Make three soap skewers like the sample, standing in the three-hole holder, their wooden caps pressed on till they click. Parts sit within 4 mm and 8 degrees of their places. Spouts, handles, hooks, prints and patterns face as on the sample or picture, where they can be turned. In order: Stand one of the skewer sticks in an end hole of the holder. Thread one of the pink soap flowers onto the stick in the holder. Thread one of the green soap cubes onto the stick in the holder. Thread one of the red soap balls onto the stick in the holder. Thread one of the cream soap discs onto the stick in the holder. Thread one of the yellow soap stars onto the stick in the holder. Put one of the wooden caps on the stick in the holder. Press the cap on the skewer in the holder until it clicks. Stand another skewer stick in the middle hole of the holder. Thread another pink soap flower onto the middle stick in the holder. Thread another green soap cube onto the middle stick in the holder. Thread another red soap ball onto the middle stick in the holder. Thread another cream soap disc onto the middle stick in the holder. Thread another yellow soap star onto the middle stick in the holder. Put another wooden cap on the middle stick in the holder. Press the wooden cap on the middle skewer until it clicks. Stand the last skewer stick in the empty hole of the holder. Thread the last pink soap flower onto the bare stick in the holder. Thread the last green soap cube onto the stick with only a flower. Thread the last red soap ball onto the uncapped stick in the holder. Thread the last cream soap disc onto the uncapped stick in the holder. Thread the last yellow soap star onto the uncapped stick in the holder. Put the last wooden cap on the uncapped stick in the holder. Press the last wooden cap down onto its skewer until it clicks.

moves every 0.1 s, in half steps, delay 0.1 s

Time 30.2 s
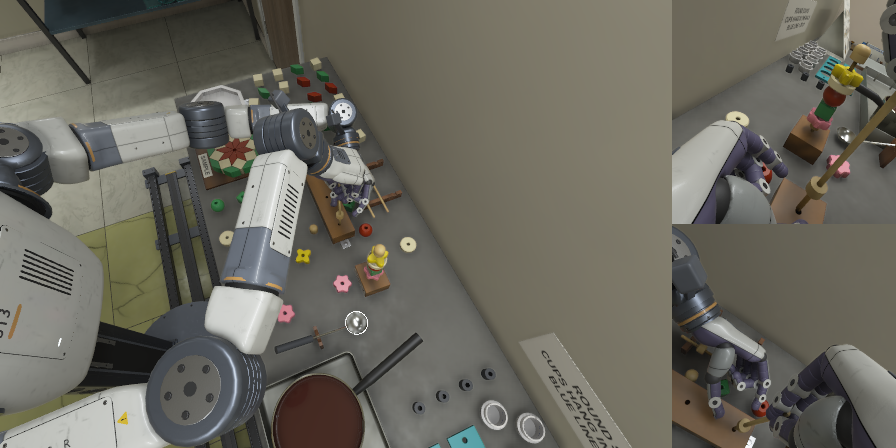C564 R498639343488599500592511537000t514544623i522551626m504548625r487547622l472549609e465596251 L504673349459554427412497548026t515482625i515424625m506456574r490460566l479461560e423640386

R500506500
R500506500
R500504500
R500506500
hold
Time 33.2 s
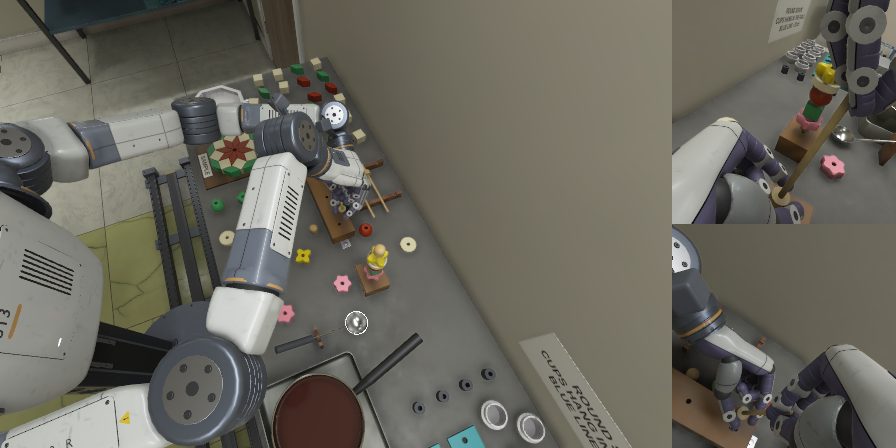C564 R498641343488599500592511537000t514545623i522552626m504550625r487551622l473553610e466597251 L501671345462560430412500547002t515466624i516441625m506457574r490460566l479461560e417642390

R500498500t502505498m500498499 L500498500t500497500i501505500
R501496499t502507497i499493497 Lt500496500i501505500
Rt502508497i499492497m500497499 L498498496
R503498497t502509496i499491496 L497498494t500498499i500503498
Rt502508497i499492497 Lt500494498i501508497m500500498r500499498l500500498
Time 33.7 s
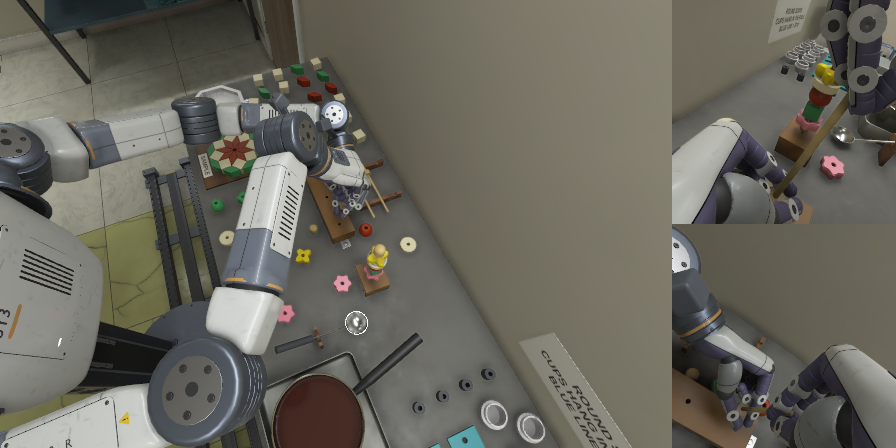C564 R498640343488599500592511537000t514545623i521552626m504550625r487551622l473553610e466596251 L501671344462560430412500547000t515462624i517447626m506457574r490460566l479461560e417642390

Rt501499500i500497499m500500499 L499500499t501491496i502509496m500500497r500500497l501500497
Rt501498500 Li501508497m500500497r500500497
Ri500497499 Lt501492497m500500497r500500497l501499497
Lm500500497r500500497
Ri500498499 Lt501495499i501504499m500500499r500500499l500500499
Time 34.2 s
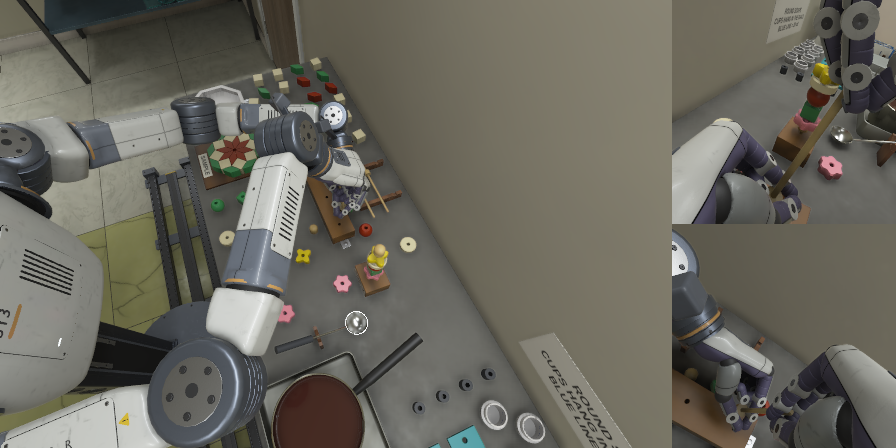C564 R498640342488599500592511537000t514543623i522552626m504550625r487551622l473553610e466596251 L500671344462560430412500547000t515460623i517450625m506457571r490460563l479461556e417642391

Lt500499500i500501500m500500501r500500501l500501501
Lt500502500i500498500m500500502r500500502
Rm500499500 Lt500504500i500497500
Lt500508500i499490500m500500501r500500501l500500501
Lt500515500i498481500m500500502r500500502l500500502
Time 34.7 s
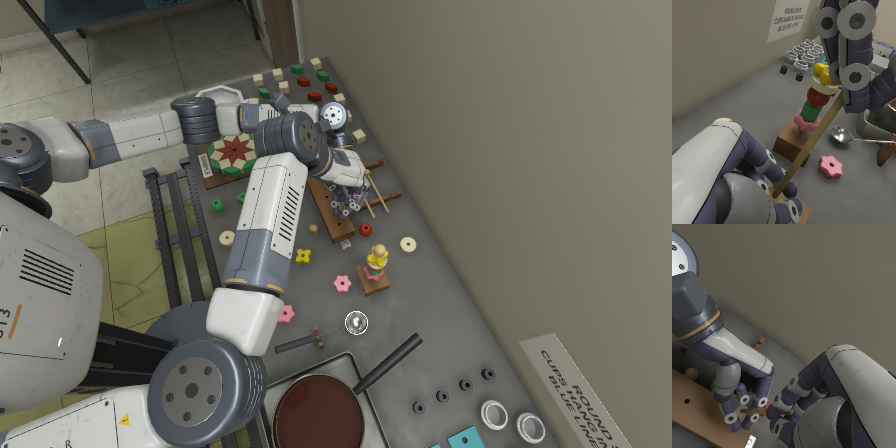C564 R498640342488599500592511537000t514543622i522552626m504550625r487551622l473553610e466596251 L500671344462560430412500547000t515464624i517447625m506457571r490460563l479461556e417642391

Lt500513501m500500502
Li499489500m500500502r500500502l500500502
hold
Lt500502500m500500501
Lt500501500
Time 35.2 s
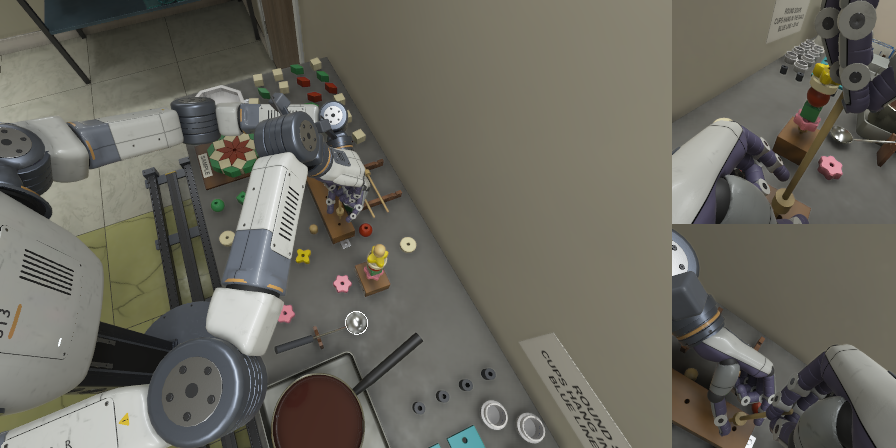C564 R498640342488599500592511537000t514543622i522551626m504550625r487551622l473553610e466596251 L500671344462560430412500547020t515478625i515429625m506457574r491460565l479461559e417642391

hold
L501500501
L502500504i500499500
L503498508
L505498510
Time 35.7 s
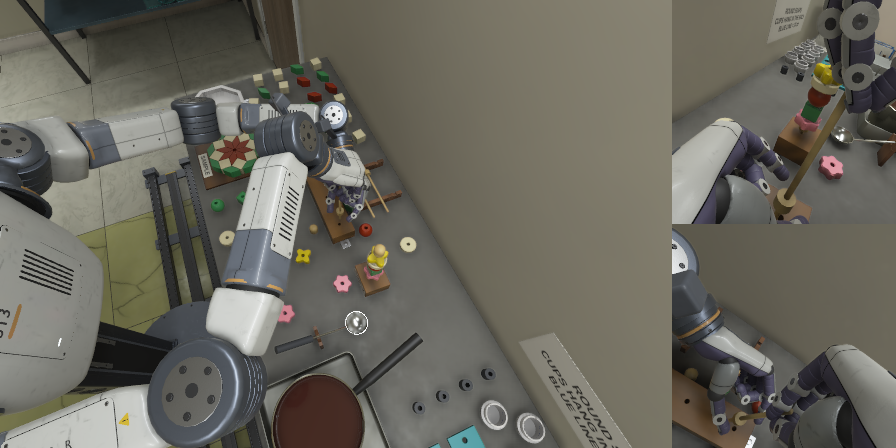C564 R498640342488599500592511537000t514543622i522551626m504550625r487551622l473553610e466596251 L501671344462560430412500547021t515479624i515428625m506457574r491460566l479461559e417642390

L505498510
Rt500499500 L503498508
L503498506
L502498504
L501500501
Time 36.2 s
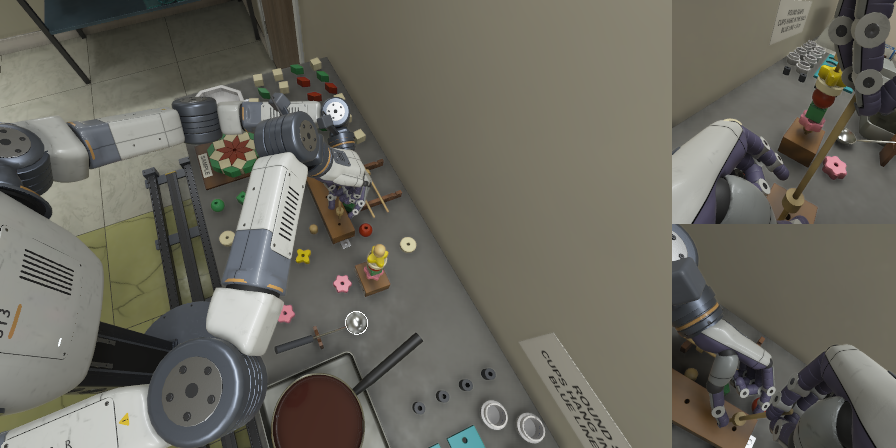C564 R498640342488599500592511537000t514543622i522551626m504549625r487551622l473553610e466596251 L502670346462560430412500547021t515479624i515427625m506457574r491460566l479461559e418641390

hold
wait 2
L497502500t500494500i500504500
L493502502
L493502502t500495500
Lt500495500i500504500
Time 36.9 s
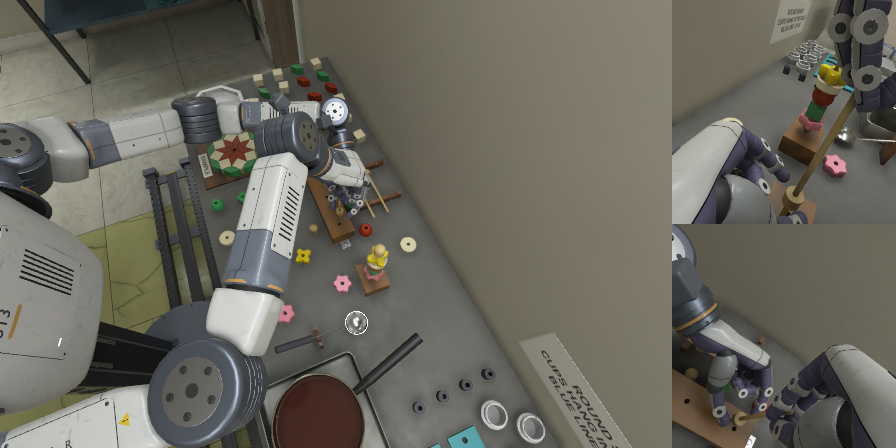C564 R498640342488599500592511537000t514543622i522551625m504549625r487551622l473553610e466596251 L501670347462560430412500547016t515475625i515430625m506457574r491460566l479461559e418641390

Lt500496500
Lt500496500i500504500
Rt501500500 Lt500496500i500504500
Lt500496500i500504500
Lt500495500i500504500
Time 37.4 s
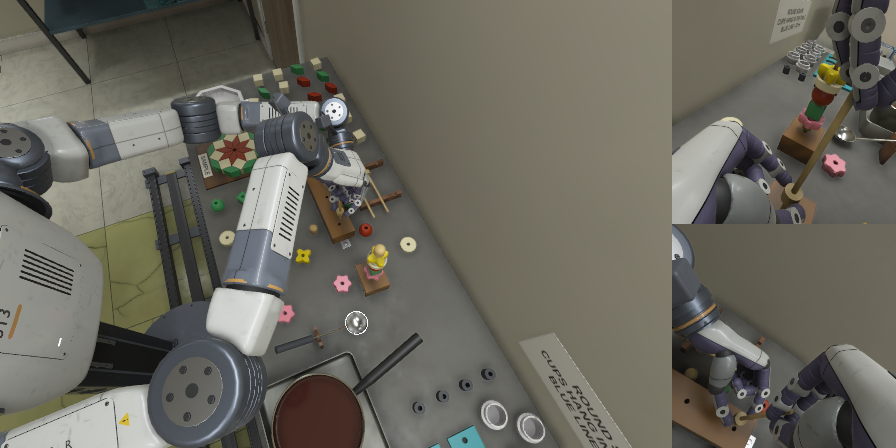C564 R498640342488599500592511537000t514543622i522551625m504549625r487551622l473553610e466596251 L501670347462560430412500547006t515468625i516436625m506457574r491460566l479461559e417642391

Lt500499500i499500500
Lt500496499i500504499m500500499r500500499l500500499
Lm500500497r500500498l500499498
R499498501 L500500497t500495499i501506499r500500497
R497496500 L500498494i501505499m500500497l501499498
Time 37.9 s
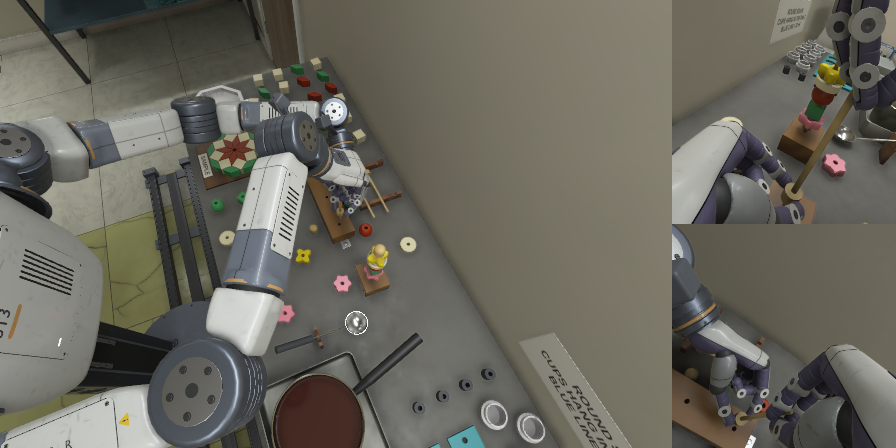C564 R498640342488599500592511537000t514543622i522551625m504549625r487551622l473553610e466596251 L501670347462560430412500547004t515466625i515437625m506456573r491460565l478461558e417642391

R497496500 L499498489m500500497r499499498l501500498
R497498500 L498500487t500495498
L498500490
L498500493
hold
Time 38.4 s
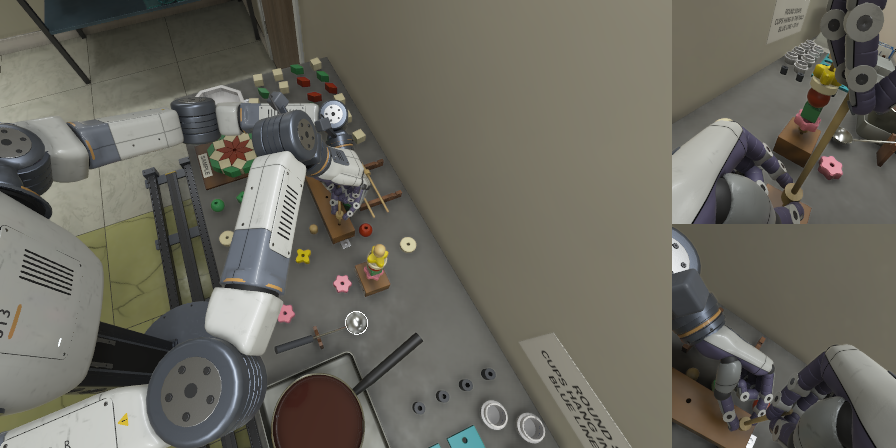C564 R497640342488599500592511537000t514543622i522551625m504549625r487551622l473553610e466596251 L500670344462560430412500547004t515466624i516437625m506456569r490459562l479460556e417642391

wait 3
R500502500 L500502500
hold
R500504500 L500504500
R500506500 L500506500
R500506500 L500506500
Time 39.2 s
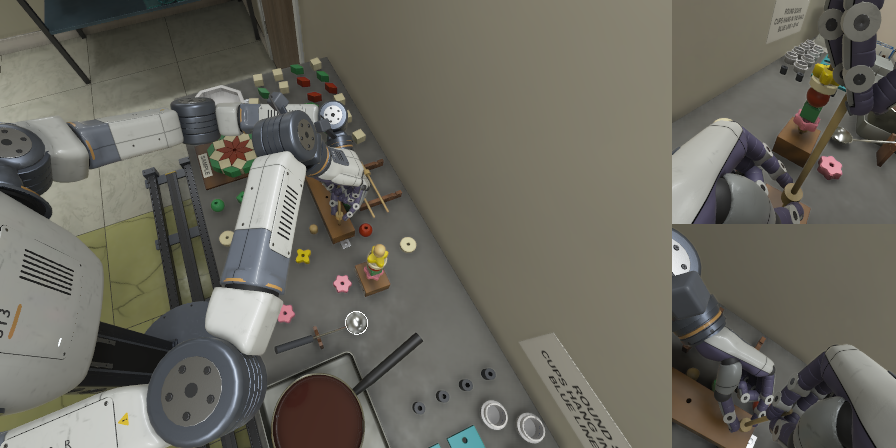C564 R497640343488599500592511537000t514543622i522551625m504549625r487551622l473553610e466596251 L500670344462560430412500547004t514466624i516437625m506456569r490459562l479460556e417642391

R500506500 L500506500
R500506500 L500506500t502495499m500500499r500499499
hold
R500502500 L500502500
hold
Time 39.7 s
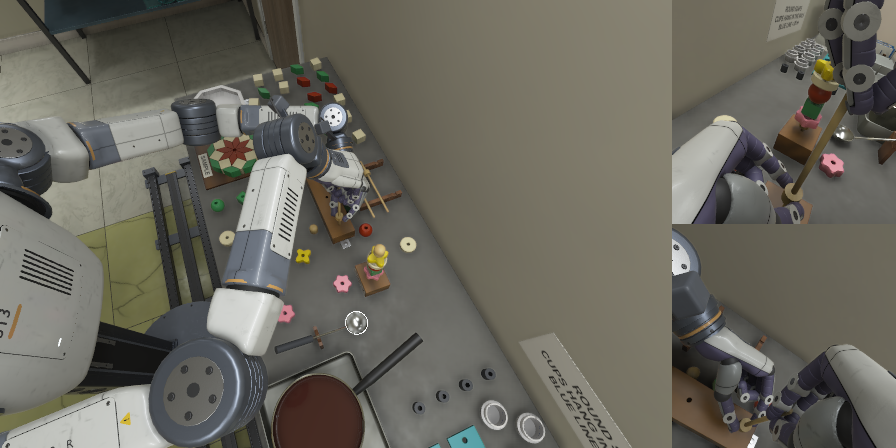C564 R497642343488599500592511537000t514543622i522551625m504549625r487551622l473553610e466597251 L500672344462560430412500547004t515467624i516437625m506456568r490459561l479460556e417643390

hold
R500502500 L500502500
R500506500 L500506500
R500510500 L500510500
R500512500 L500512500
R501512499 L500512500
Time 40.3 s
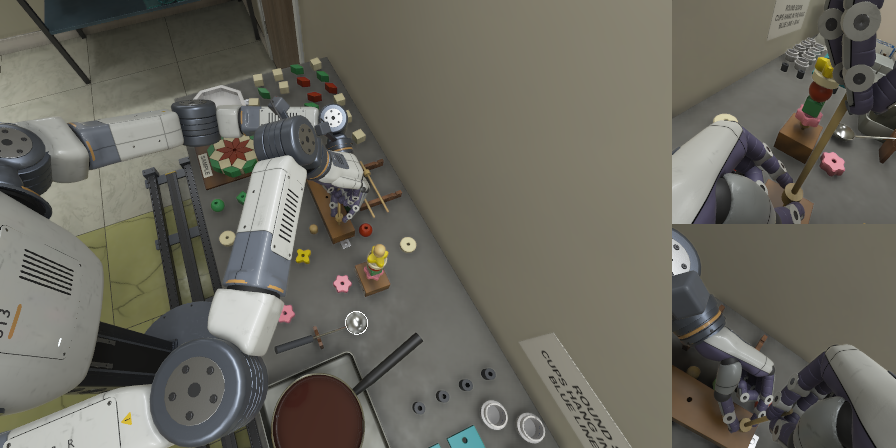C564 R497643343488599500592511537000t514543622i522551625m504549625r487551622l473553610e466597251 L500673344462560430412500547004t515467624i516437625m506456568r490458561l479460555e417643390

R501512499 L500512500
R500512500 L500512500
R500512500 L499514499
R500512500 L499512499
R500510500 L500510500
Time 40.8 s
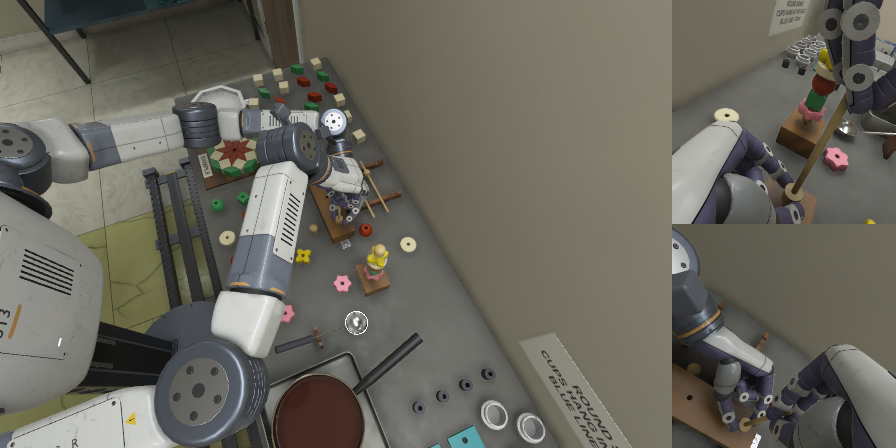C564 R498646342488599500592511537000t514543622i522551625m504549625r487551622l473553610e466599250 L500676344462560430412500547004t515467624i516437625m506456568r490458561l479460555e417645389

R500506500 L500506500
hold
hold
hold
Rt500497501i500501501m500503501r500503500l499503500
Rt500484503i501514503m500513502r499513501l498511502
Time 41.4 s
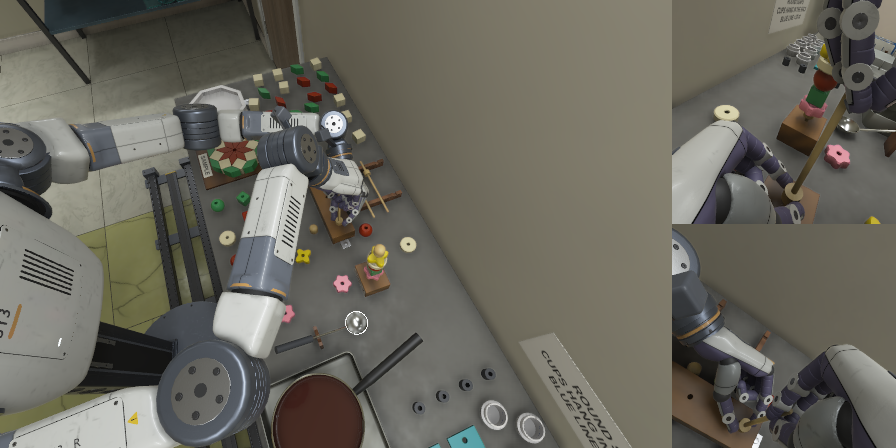C564 R498647342488599500592511537000t514543622i522551626m504549625r487551622l473553610e466600250 L500678344462560430412500547004t515466624i516437625m506456568r490458561l479460555e417645389

Rt500471502i501527501m500530502r500524501l497525501
Rt500470500i501530499m499531500r501525500l501526500 L500500500
Rt500480499i498521498m501522499l502520498
Ri498510498r500511499l502511498
Rr500507499
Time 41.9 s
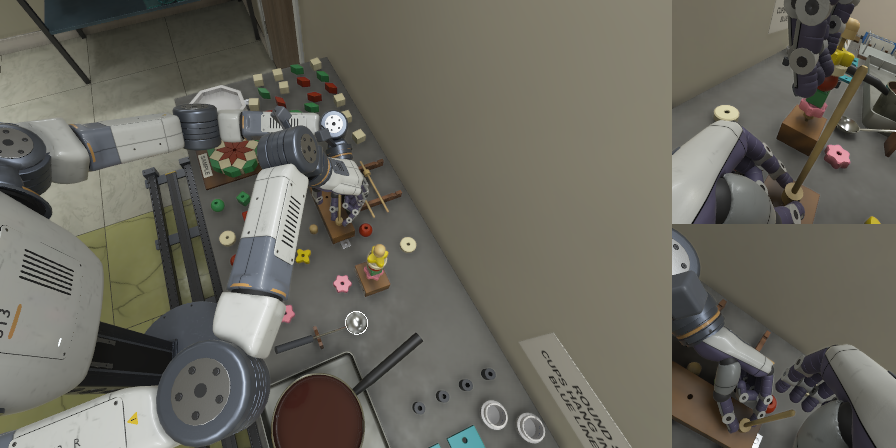C564 R498647342488599500592511537058t514510624i522584627m504583626r488579622l472583610e466600250 L500678344462560430412500547004t515466624i516437625m506456568r490458561l479460555e417645389

Rt501500501i500500499
Rt501501500
hold
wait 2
R500492500
R500480500
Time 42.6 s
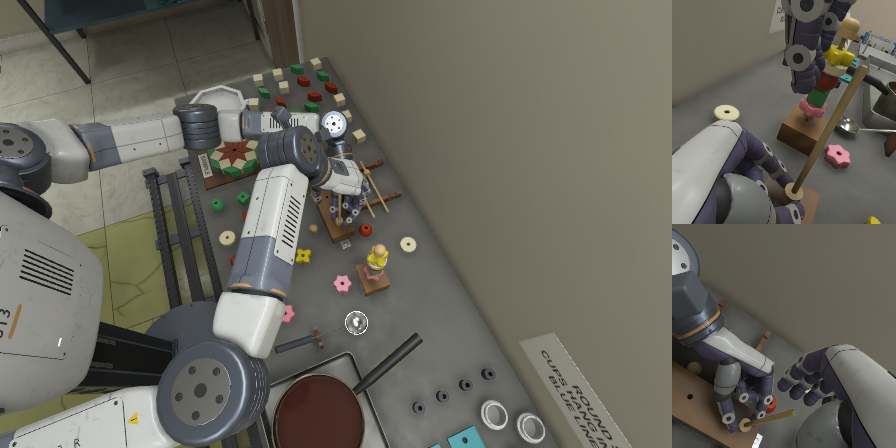C564 R498647342488599500592511537060t515510624i521584626m504585626r488585621l472587609e466600250 L500678344462560430412500547004t516466624i516437625m506456568r490458561l479460555e417645389

R500466500
R500458500
R500456500
R500464500
R500476500
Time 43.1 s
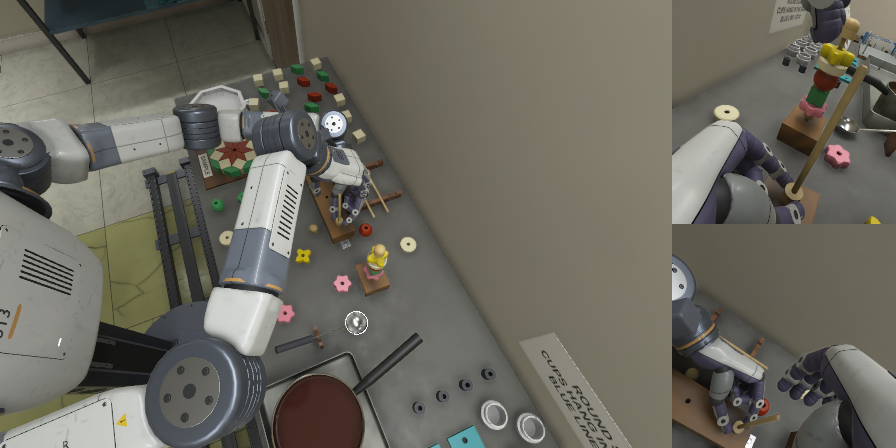C564 R498639342488599500592511537060t515510624i521584626m504585626r488585621l472587609e466595251 L500678344462560430412500547004t516466624i516437625m506456568r490458561l479460555e417645389

R500488500
hold
hold
hold
R503496476t500495501i500505500m500505500r500505500l500504499
R506492449
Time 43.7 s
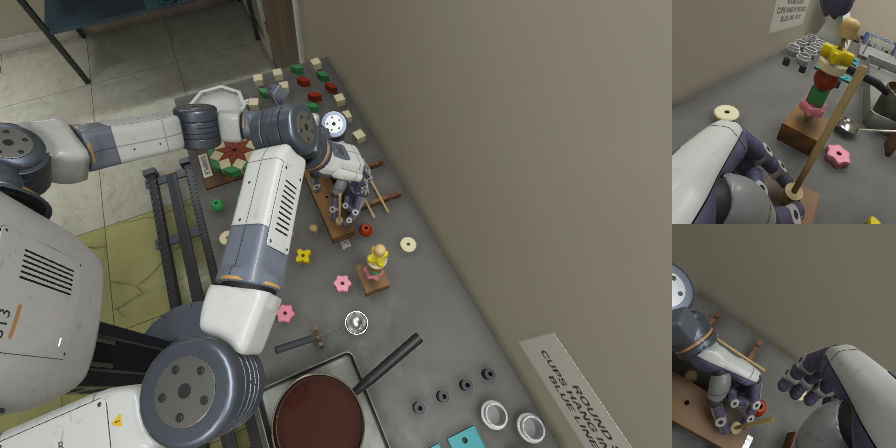C564 R498636342488599500592511537060t515510624i521584626m504585626r488585621l472587609e465594251 L500678344462560430412500547004t516466624i516437625m506456568r490458561l479460555e417645389

R511488416500500497500t500496500
R513486396500500494500l500501500
R514482386
R514482386500500497500
R514482386500500497500l500501500
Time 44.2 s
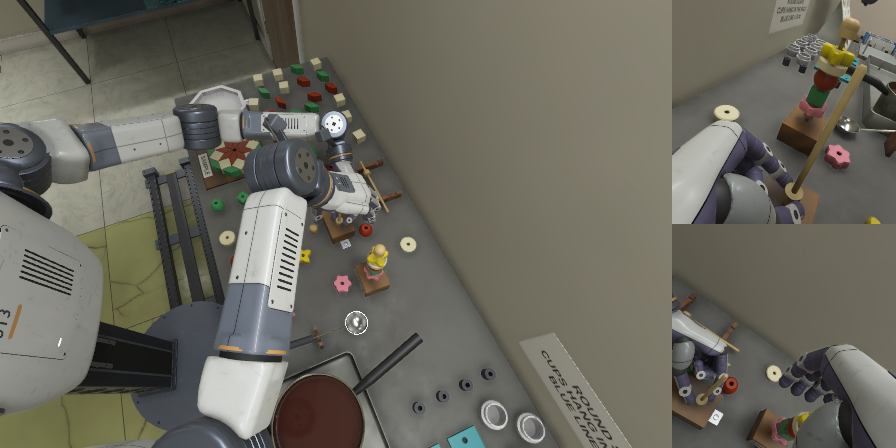C564 R500633322491600500592508537070t515505624i521589626m504590626r488590621l472591608e470592230 L500678344462560430412500547004t516466624i516437625m506456568r490458561l479460555e417645389

R514484386498500496500
R514484386498500496500
R513484387
R513482385500500497500
R514482386498500496500
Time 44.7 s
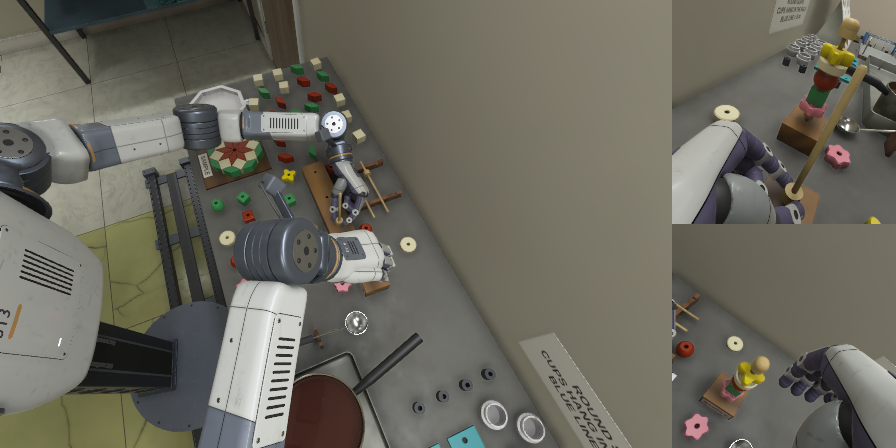C564 R504629296494600500593505537070t515505624i521589626m504590626r488590621l472592608e468592202 L500678344462560430412500547004t516466624i516437625m506456568r490458561l479460555e417645389

R514482386498500496500
R513482387500500497500
R514484386501500496500
R513484390498500496500
R510488412
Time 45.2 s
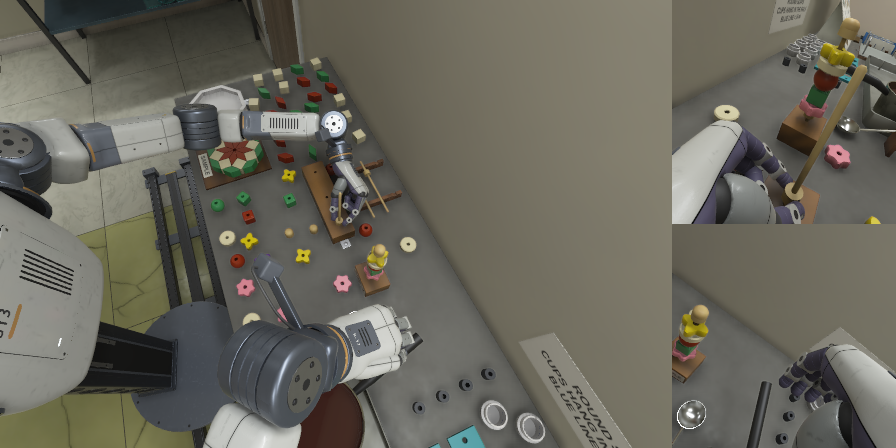C564 R507624264498600501593502537070t515505624i521589626m504590626r488590621l472592608e458593178 L500678344462560429412500547004t516466624i516437625m506456568r490458561l479460555e417645389

R507490439500500497500
R506496470
hold
R500500500
hold
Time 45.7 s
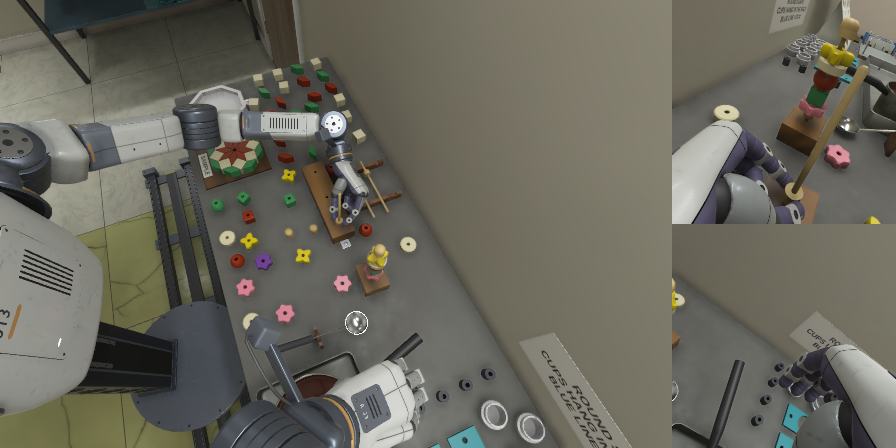C564 R509622250500600500593500537070t515505624i521589626m504590626r488590621l472592608e451595168 L500678344462560430412500547004t516466624i516437625m506456568r490458561l479460555e417645389

hold
Lt500498499i500502499
L500502500t501500500i500501500
Lt500502500i500498500
L501500501t500504500i500496500
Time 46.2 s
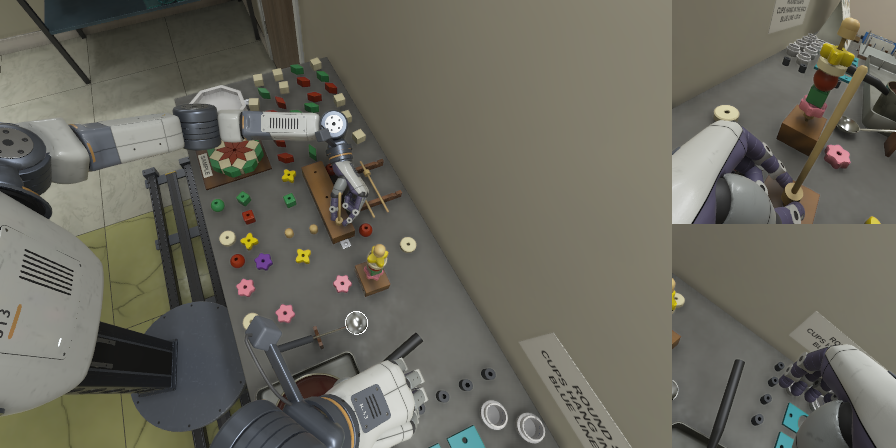C564 R509622250500600500593500537070t515505624i521589626m504590626r488590621l472592608e451595168 L500678344462560430412500547005t515467624i516437625m506456568r490458561l479460555e417645389

L508490515t500512500i500489500m500500502r500500501l500500501
L514478529500498500500t500522500i500479500m500501503r500501503l500500502
L513460536501492501500i500484500m500501504
L506442535504486501500m500500504r500501503l500500502e483472533
L493422529507476501500r500500502l500500502e451468558
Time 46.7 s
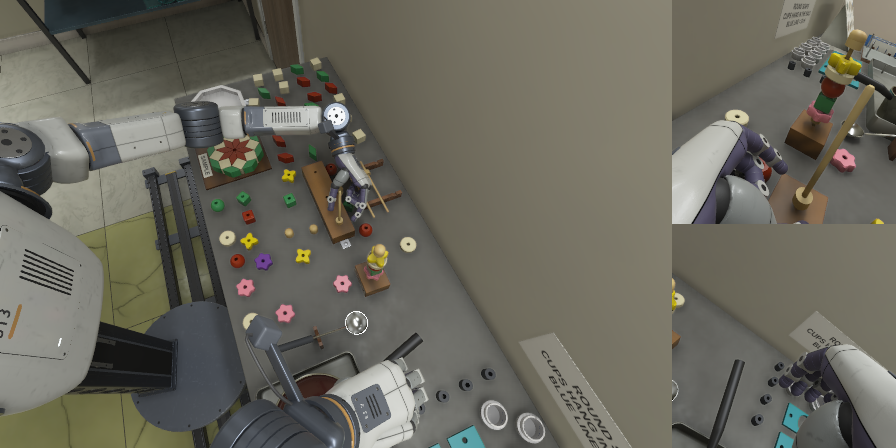C564 R509622250500600500593500537070t515505624i521589626m504590626r488590621l472592608e451595168 L502674349463560429411500545034t516486625i516418626m506457571r490459563l479460557e418643389

L478408518506466503500r500500502e431466570
L471400511507462504500i499500500
L469400507507462504500m500500501
L474408498509462502500
L480420487507462504500
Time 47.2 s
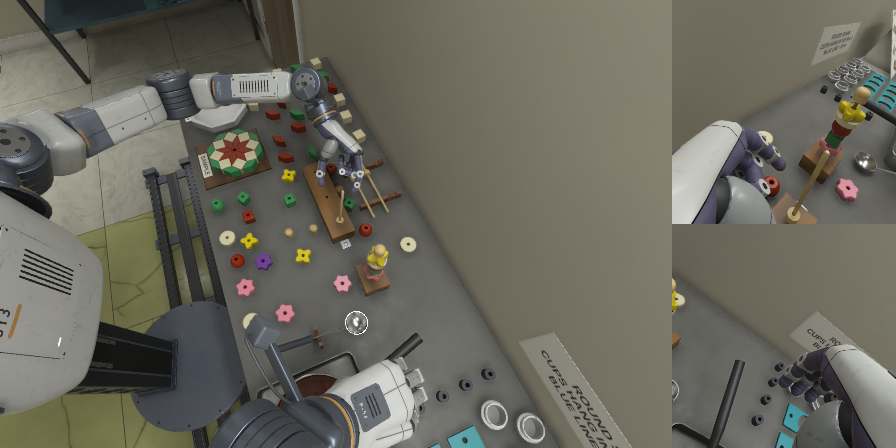C564 R509622251500600500593500537070t515505624i521589626m504590626r488590621l472592608e451595168 L499654353480564426403496523039t516491624i515416625m506457574r490460566l478460559e403633404

L484436470507462504500
L491450454507462504500
L497468432507462504500
L503482416507462504500
L506494403507462504500
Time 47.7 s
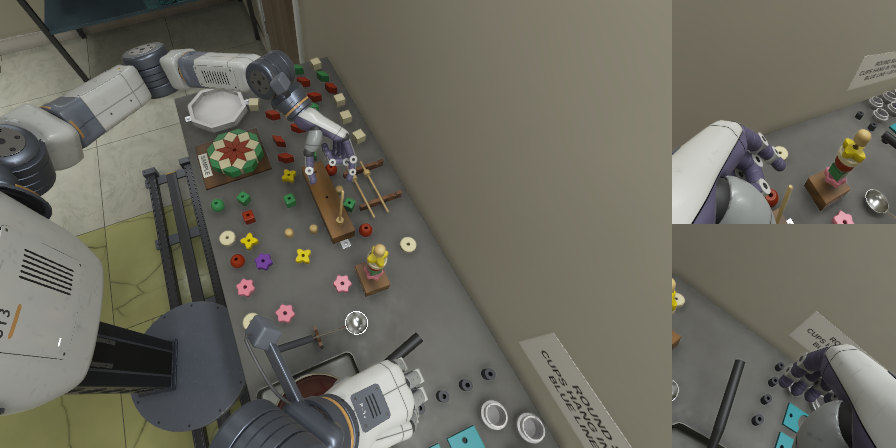C564 R509622251500600500593500537070t515505624i521589626m504590626r488590621l472592608e451595168 L496637345505570429401493486039t516491624i515416625m506457574r490460566l478460559e396623410

L509498400507462504500
L510500399507462504500e584506452
L512502400509460502500e595504440
L510514412509460502500e590508433
L507526423507460501500e583514426
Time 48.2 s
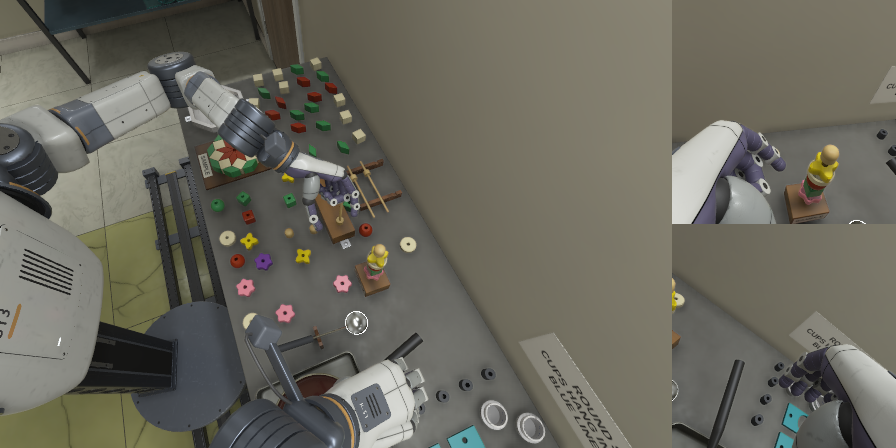C564 R509622251500600500593500537070t515505624i521589626m504590626r488590621l472592608e451595168 L499636320525575439411492454039t516491624i515416625m506457574r490460566l478460559e414624401

L506544443507460504500e566520433
L504560457507462504500
L500578473507462504500
L499590486509462502500
L498598493509462502500e520546445
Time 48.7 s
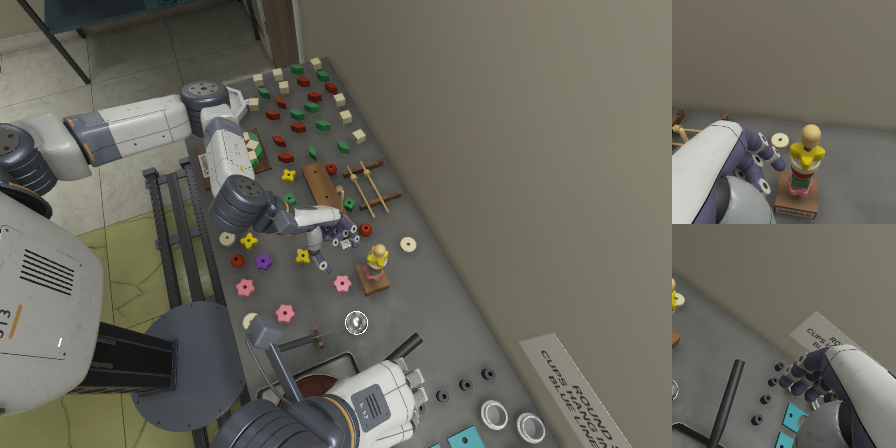C564 R509622250500600500593500537070t515505624i521589626m504590626r488590621l472592608e451595168 L500646308540579453430494429039t516491624i515416625m506457574r490460566l478460559e430630384

L498600496510462504500e516546447
L497600494509462505500e513548444
L498596496507464504500e510546444
L498576496506472503500e506536454
L499554499504480501500e503526467
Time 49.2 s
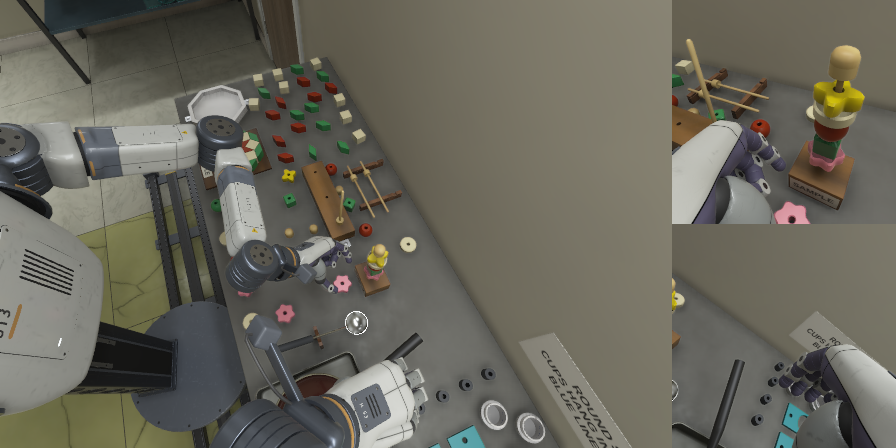C564 R509622250500600500593500537070t515505624i521589626m504590626r488590621l472592608e451595168 L500673307550583476459498409039t516491624i515416625m506457574r490460566l478460559e434642370

L500526500
L500510500501496501500
hold
hold
hold
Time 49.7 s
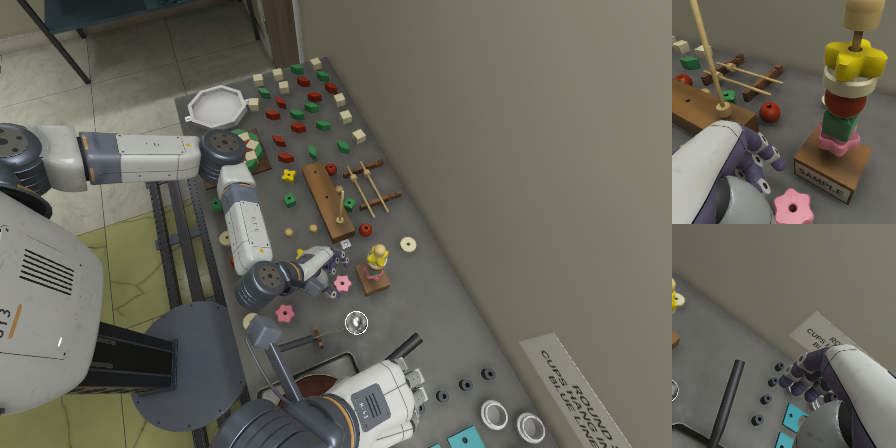C564 R509622251500600500593500537070t515505624i521589626m504590626r488590621l472592608e451595168 L500681307551584483468500405039t516491624i515416625m506457574r490460566l478460559e434645366

L500512500500502500500t499495500i500505500
L500524500
L500532500500502500500i500505500
L500530500t500497500i500505500
L500526500t500497500i500505500
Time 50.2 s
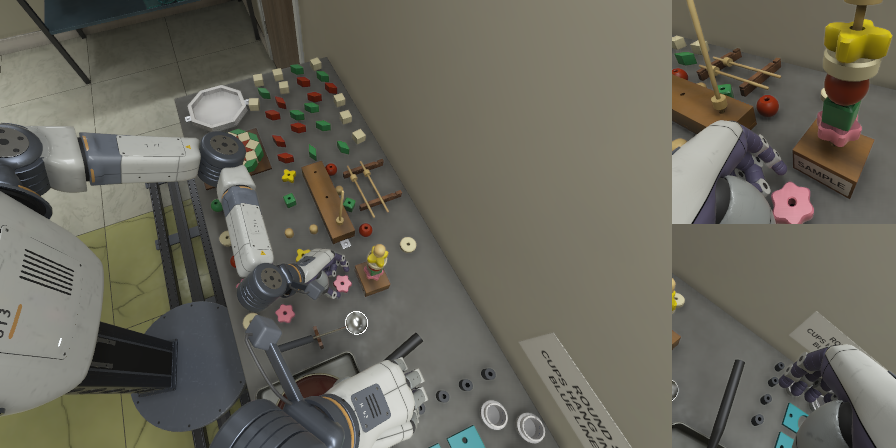C564 R509622250500600500593500537070t515505624i521589626m504590626r488590621l472592608e451595168 L500685307551584482467500406032t515486624i515421626m506457574r490460566l478460559e433647366

L500520500t500496500i500506500
Lt500496500i500506500
Lt500496500i500506500
Lt500496500i500506500
Li501504499
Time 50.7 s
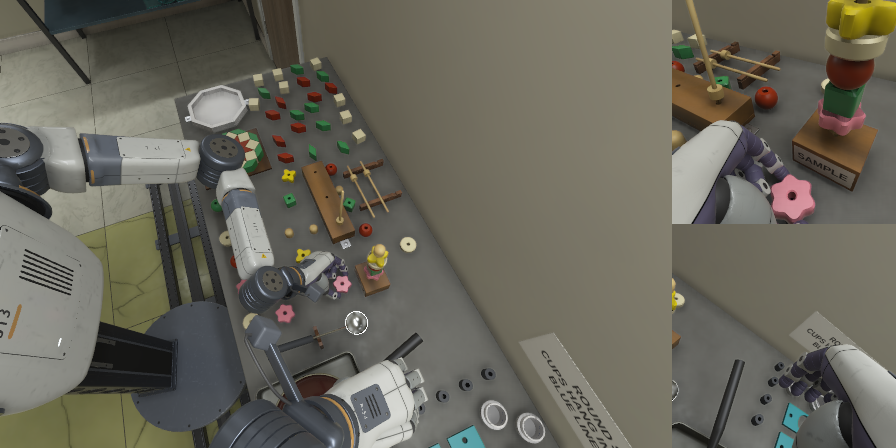C564 R509622250500600500593500537070t515505624i521589626m504590626r488590621l472592608e451595168 L500688306551584482467500406025t515483625i515428626m506457574r490460566l478460559e432649365

Lt500492499i501508498m500500498r500500498l501500499
L500500500t501488498i502511497m500500497r500500497l501500497
L501480501m500500497e506486505
L502454504500504500500t500489498i501510498m500500497r500500497l501500498e509476514
L499428516500516500500t500493499i500506499m500500497r500500497l500500498e502462540
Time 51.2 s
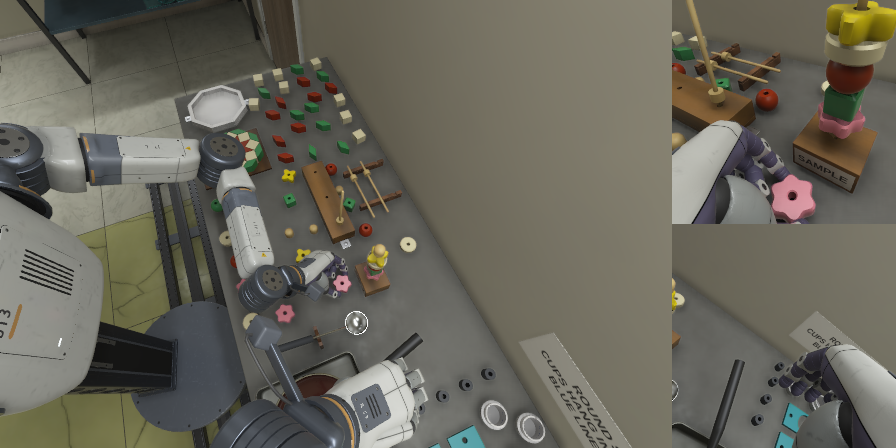C564 R509622250500600500593500537070t515505624i521589626m504590626r488590621l472592608e451595168 L500686307551584482467500406022t515481624i516430625m507457571r490460563l479460557e432648366

L496416529500528500500t500494499i500505499m500500497l500500498e491452564
L496410537499536499500m500500497r500499497l500499498e480444579
L495412538500540500500e472444582
L496410540500540500500t501495499m500499499e464444581
L496410540500542500500e459440579
